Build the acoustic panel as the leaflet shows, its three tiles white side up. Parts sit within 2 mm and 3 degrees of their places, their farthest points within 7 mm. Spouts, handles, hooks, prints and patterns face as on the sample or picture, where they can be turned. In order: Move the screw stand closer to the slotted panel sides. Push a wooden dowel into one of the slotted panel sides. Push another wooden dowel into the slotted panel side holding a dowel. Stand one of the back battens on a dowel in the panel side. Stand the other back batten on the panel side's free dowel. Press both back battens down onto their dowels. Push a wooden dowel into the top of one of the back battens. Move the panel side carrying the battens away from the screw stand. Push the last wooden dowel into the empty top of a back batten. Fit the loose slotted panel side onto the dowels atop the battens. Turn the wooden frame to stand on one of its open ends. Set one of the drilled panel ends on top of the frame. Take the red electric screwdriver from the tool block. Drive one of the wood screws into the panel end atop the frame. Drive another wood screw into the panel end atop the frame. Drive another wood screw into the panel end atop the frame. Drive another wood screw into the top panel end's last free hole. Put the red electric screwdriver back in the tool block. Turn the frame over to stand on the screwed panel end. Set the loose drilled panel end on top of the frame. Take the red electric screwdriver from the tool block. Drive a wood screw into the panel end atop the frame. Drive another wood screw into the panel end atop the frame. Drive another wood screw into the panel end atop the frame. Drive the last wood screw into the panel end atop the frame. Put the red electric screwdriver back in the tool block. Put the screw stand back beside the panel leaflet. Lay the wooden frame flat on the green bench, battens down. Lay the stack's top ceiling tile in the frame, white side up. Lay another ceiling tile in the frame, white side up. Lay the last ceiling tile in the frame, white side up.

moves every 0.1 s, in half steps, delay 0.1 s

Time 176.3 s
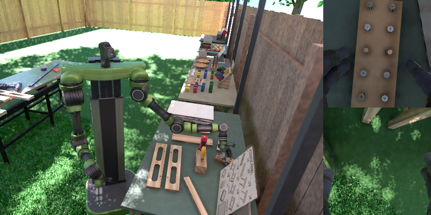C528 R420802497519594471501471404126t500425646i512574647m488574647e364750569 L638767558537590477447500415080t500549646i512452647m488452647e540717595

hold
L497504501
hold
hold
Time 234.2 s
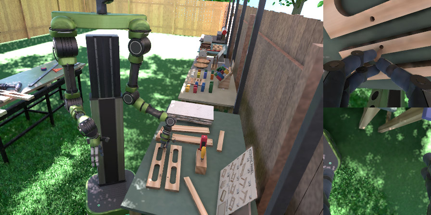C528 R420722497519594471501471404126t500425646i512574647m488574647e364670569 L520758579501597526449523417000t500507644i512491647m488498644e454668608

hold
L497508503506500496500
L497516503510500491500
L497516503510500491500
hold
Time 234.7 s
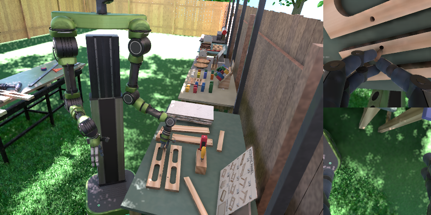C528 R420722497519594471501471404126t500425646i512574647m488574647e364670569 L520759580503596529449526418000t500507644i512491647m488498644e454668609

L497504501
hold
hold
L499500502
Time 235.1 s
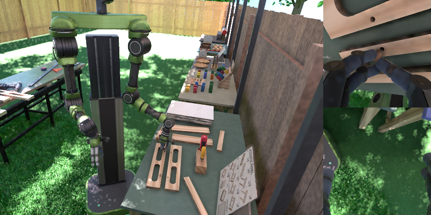C528 R420722497519594471501471404126t500425646i512574647m488574647e364670569 L520760580505595531450529419000t500507644i512491647m488498644e453668609

hold
L499504502
L500508500
L500512500
L500512500
L499510502
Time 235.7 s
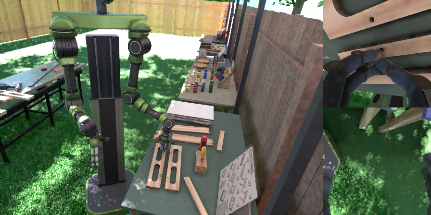C528 R420722497519594471501471404126t500425646i512574647m488574647e364670569 L520762580505595531450529419000t500507644i512491647m488498644e454668609

hold
hold
hold
L499506502
L499510502
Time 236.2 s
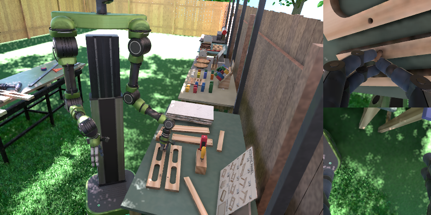C528 R420722497519594471501471404126t500425646i512574647m488574647e364670569 L520762579505595531450529419000t500507644i512491647m488498644e454668609

L499512502
L499514502
hold
Li500514494
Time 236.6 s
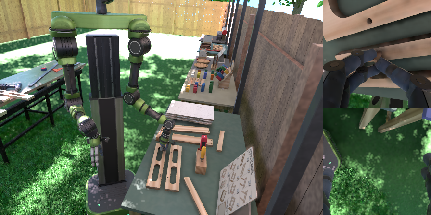C528 R419722497519594471501471404126t500425646i512574647m488574647e364670569 L520764579505595531450529419000t500506643i512491647m488498644e455668608

hold
hold
L499502502t500495499i500511496m500503499
L499498502t500498500i500504499m500501500
L499494502t500501500i500499500m500499500
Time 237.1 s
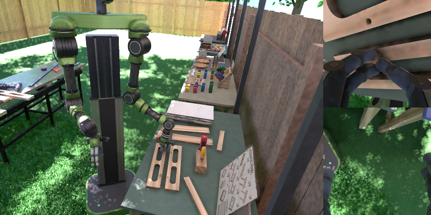C528 R419722497519594471501471404126t500425646i512574647m488574647e364670569 L520764579505595531450529419000t500507644i512490647m488498644e455668608

L499488502t500502500i500498500m500498500
L499478502t500503499i500497499m500497499
L497468501498500499500t500504500i500496500m500495500
L493468497497500503500i500497499m500496500
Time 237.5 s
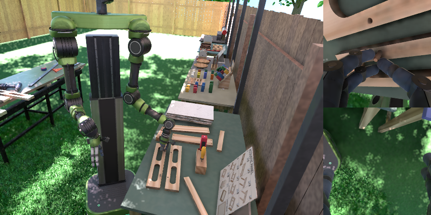C528 R420722497519594471501471404126t500425646i512574647m488574647e364670569 L520761579505595531450529419002t500510644i512487647m488495644e454668609

L485474494493500506500i500497500m500494501
L484484491492500508500t500503501i500499500m500494502
L484494491492498508500t500503501m500494502
L490506494t500503502
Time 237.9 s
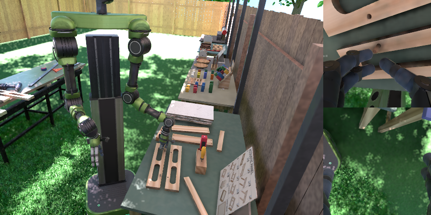C528 R420722497519594471501471404126t500425646i512574647m488574647e364670569 L518758578502596527449525418010t500513644i512485647m488488646e453668609

L493518497t500502501m500497501
L496526500
L497530503t500501500
L498532506
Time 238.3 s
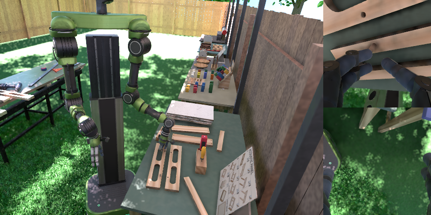C528 R419722497519594471501471404126t500425646i512574647m488574647e364670569 L517761578501596527449523417013t500515645i512484647m488486646e453668609

L498536506i500501500
L498538506i500502500
L498540506
L498538506498502504500i500502503
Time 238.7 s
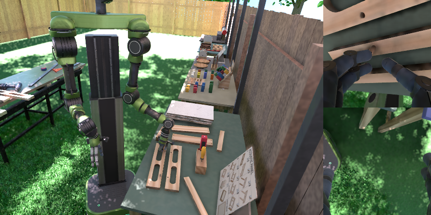C528 R419722497519594471501470404126t500425646i512574647m488574647e364670569 L517763578502596527450524417014t500516646i512484643m488486646e454668609

Li500502505
hold
Li500503507
Li500503508
Li500503509
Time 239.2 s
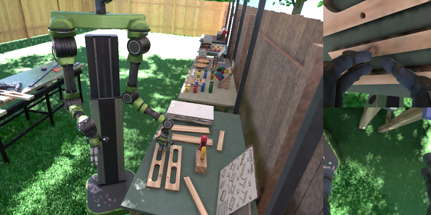C528 R419722497519594471501470404126t500425646i512574647m488574647e364670569 L517763578504596527450525417014t500516646i512484642m488486646e454668609

L497532503t500506500i500495509m500493500
L497518501t500515500i500484509m500485500
L497498501t500519500i500474507m500481500
L497474501i500470507
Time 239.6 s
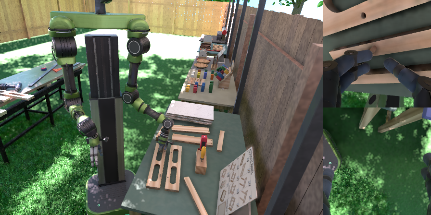C528 R419722497519594471501470404126t500425646i512574647m488574647e364670569 L517762578504596527450525417027t500525646i512484645m488477647e453668609

L499448497i500468505
L496418479500508504500i500493498
L487406458503518503500i500506496
L475404435505530504500i500509496
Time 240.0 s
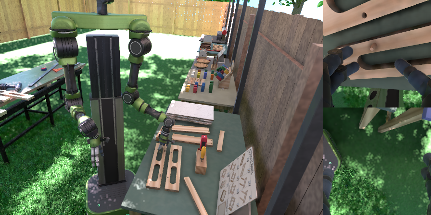C528 R420722497519594471501471404126t500425646i512574647m488574647e364670569 L517755576501596527448523418057t500536646i512458650m488466647e452668610

L466406419507538505500
L455408414505542504500i500502499
L444408421501544503500
L436412441497540501500
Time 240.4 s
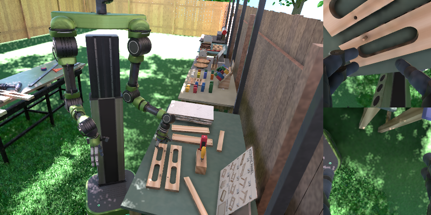C528 R419722497519594471501471404126t500425646i512574647m488574647e364670569 L512741565505596529433525430053t500536646i512465647m488466647e455668614

L432420465494536500500
L443440487492528499500
L459462500494522500500
L478480502
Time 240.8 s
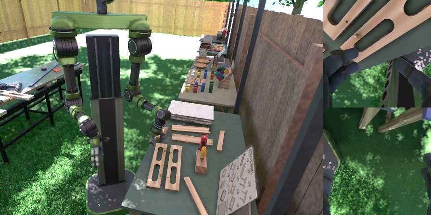C528 R420722497519594471501471404126t500425646i512574647m488574647e364670569 L503730559511596525421523443053t500536646i512465647m488466647e454667620

hold
hold
hold
L499500502
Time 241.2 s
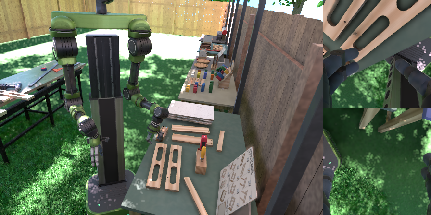C528 R420722497519594471501471404126t500425646i512574647m488574647e364670569 L502728559511596524419523446053t500536646i512465647m488466647e453667620

hold
hold
hold
R499504502 L499504502
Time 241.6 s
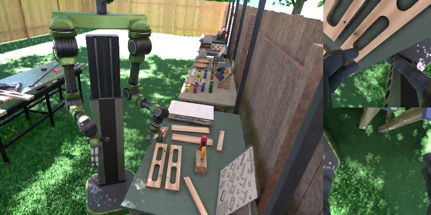C528 R420722497519594471501471404126t500425646i512574647m488574647e364670569 L501728559511597524419523446053t500536646i512465647m488466647e453667620

R499516502e500516500 L499516502e499516502
R499534502e500534500 L499534502e499534502
R499554502e500550500 L499554502e499550502
R499566502e500558500 L499566502e500558500
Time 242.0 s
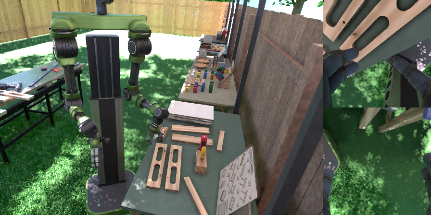C528 R420725497519594471501471404126t500425646i512574647m488574647e364673569 L502731559511597524419523446053t500536646i512465647m488466647e453670620

R499566502e500560500 L499566502e500560500
R499564502e500560500 L499564502e500560500
R499560502e500560500 L499560502e500560500
R499556502e500560500 L499556502e499560502
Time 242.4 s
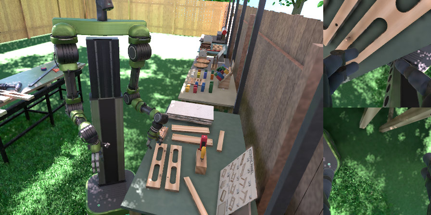C528 R420735497519594471501471404126t500425646i512574647m488574647e364682569 L502741559511597524419523446053t500536646i512465647m488466647e453679620

R499544502e500558500 L499544502e499558502
hold
hold
hold
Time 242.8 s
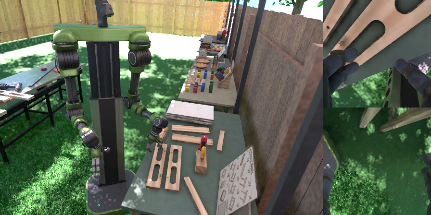C528 R420741497519594471501470404126t500425646i512574647m488574647e364689569 L502748559511596524419523446053t500536646i512465647m488466647e453686620

hold
hold
L500502500498506495500
L502500494496514490500
L507498483493524484500
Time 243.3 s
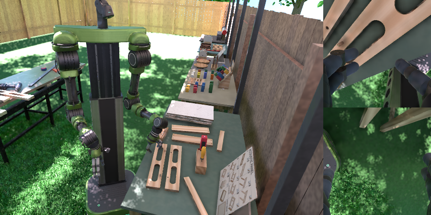C528 R420742497519594471501471404126t500425646i512574647m488574647e364689569 L502748558514596523418524448053t500536646i512465647m488466647e453686621

L515496469492534482500
L526496448496540479500
L538494429498544478500
L548494410503546477500
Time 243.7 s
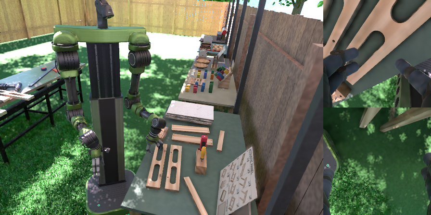C528 R420742497519594471501471404126t500425646i512574647m488574647e364690569 L504747553525595517413530461053t500536646i512465647m488466647e457687620

L555494397507548477500
L561492389510548476500
L563492383512546477500
L566490382514546477500
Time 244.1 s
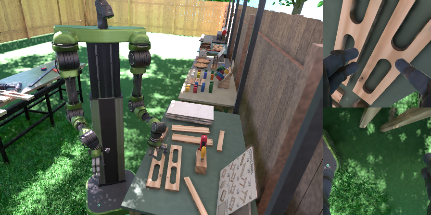C528 R420742497519594471501471404126t500425646i512574647m488574647e364690569 L513747538540591512411542484053t500536646i512465647m488466647e466689608

L566490382516546476500
L568490383517544475500
L567490385517544475500
L566492387515544474500
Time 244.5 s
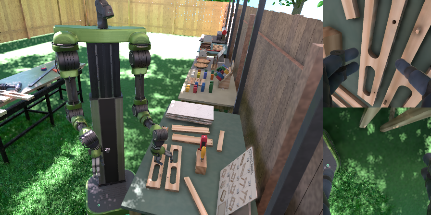C528 R420742497519594471501471404126t500425646i512574647m488574647e364690569 L524746520554584509416553509053t500536646i512465647m488466647e474689590

L565492390515544474500
L563492394516544472500
L562492398516544472500
L559494403516544472500
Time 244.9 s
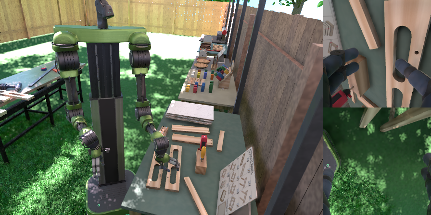C528 R420742497519594471501471404126t500425646i512574647m488574647e364690569 L536744501567574501430563534053t500536646i512465647m488466647e479685575

L557494409516544472500
L557496415515544474500
L554496421515544474500
L552496426515544474500
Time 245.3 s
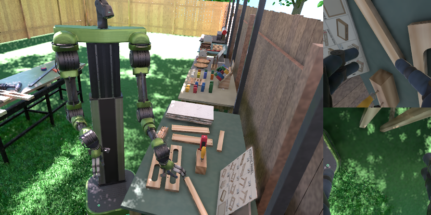C528 R420742497519594471501471404126t500425646i512574647m488574647e364690569 L544744489575565492447567551053t500536646i512465647m488466647e483680563

L548496431515544474500
L546498437513546475500
L544498440513546475500
L543500448514546477500
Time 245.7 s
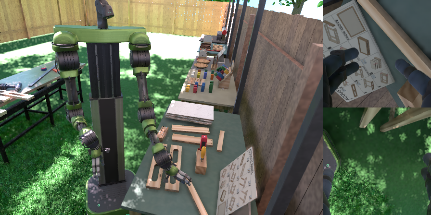C528 R420742497519594471501471404126t500425646i512574647m488574647e364690569 L552744478580556479470568566053t500536646i512465647m488466647e485676556

L541500452514546477500
L538500460515548480500
L536500465515548480500
L534500471516548483500
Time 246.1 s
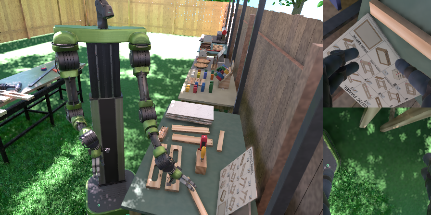C528 R420742497519594471501471404126t500425646i512574647m488574647e364690569 L558744470579549463495565576053t500536646i512465647m488466647e487674553

L532502474516548483500
L530502480518548483500
L526504485517548485500
L523504492519548486500
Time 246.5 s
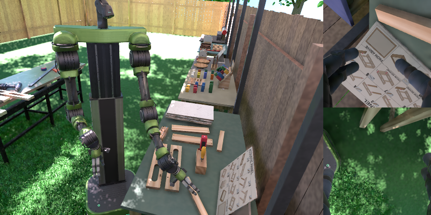C528 R420742497519594471501471404126t500425646i512574647m488574647e364690569 L564744465571546446523556579053t500536646i512465647m488466647e489674554

L521504496518548488500
L519504501520548489500
L517504505521548491500
L515504511523548492500
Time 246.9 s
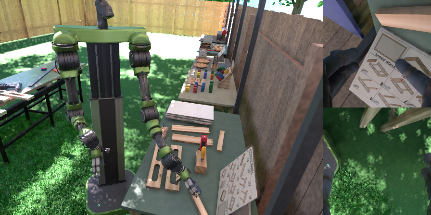C528 R420742497519594471501471404126t500425646i512574647m488574647e364690569 L566745464560548436543548576053t500536646i512465647m488466647e491676559

L514506514525548493500
L509506519526546494500
L508506523528546494500
L506508526530544495500
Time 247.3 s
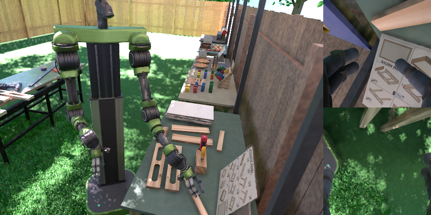C528 R420742497519594471501471404126t500425646i512574647m488574647e364689569 L568746465545555430563537569053t500536646i512465647m488466647e492678563

L503508529532542496500
L502510533534542497500
L497510538536540497500
L496512542536540497500
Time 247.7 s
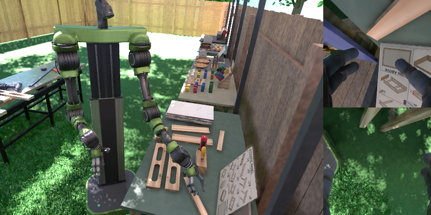C528 R420742497519594471501471404126t500425646i512574647m488574647e364690569 L568748470530566431578525558053t500536646i512465647m488466647e493679567

L492512544538538498500
L491514548538536498500
L489516552540534497500
L485520557542534498500
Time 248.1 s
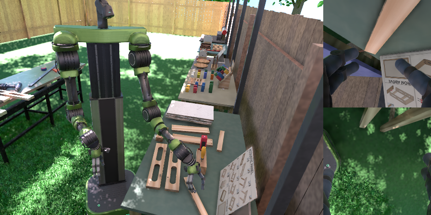C528 R420742497519594471501471404126t500425646i512574647m488574647e364690569 L567751476518578441588514545053t500536646i512465647m488466647e493680569

L485524559544532499500
L481530561542530498500
L483536558540526497500
L485542546529518497500
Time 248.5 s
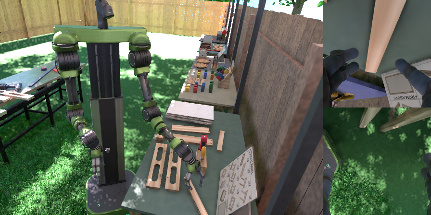C528 R420742497519594471501471404126t500425646i512574647m488574647e364690569 L565755485511590457595504532053t500536646i512465647m488466647e492681571

L490546530520510498500
L493536517
L495520507504502500500
hold
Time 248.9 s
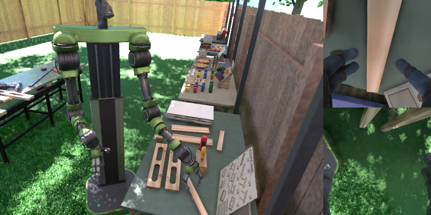C528 R420742497519594471501471404126t500425646i512574647m488574647e364690569 L563762490509594467596500526053t500536646i512465647m488466647e493681570

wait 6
L497496501
hold
hold
hold
L500514504
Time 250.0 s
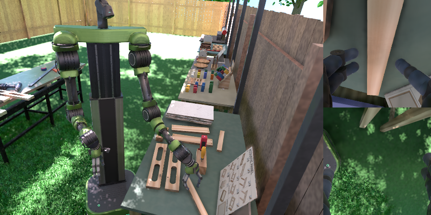C528 R420742497519594471501471404126t500425646i512574647m488574647e364690569 L563762490509594467597500526053t500536646i512465647m488466647e493681570

L500532504
L502544505
L501546503
L499532502
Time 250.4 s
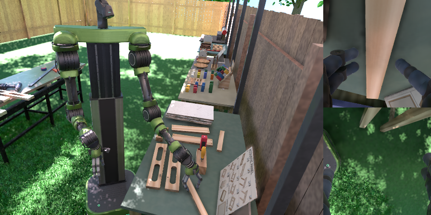C528 R420742497519594471501471404126t500425646i512574647m488574647e364690569 L564768491509594467597500526053t500536646i512465647m488466647e495679568

hold
R497500501 L497510503
hold
Li500500501
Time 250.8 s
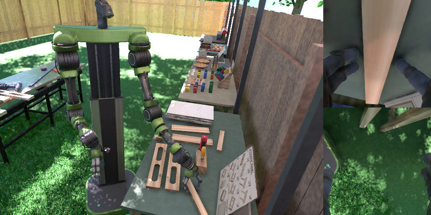C528 R419742497519594471501470404126t500425646i512574647m488574647e364689569 L564769490509594466597500526053t500536646i512466646m488466647e496678566

hold
Lt500496500i500503501m500504500
Lt500488500i500511501m500512500
Lt500488500m500512500
Lt500495500i500511501m500506500
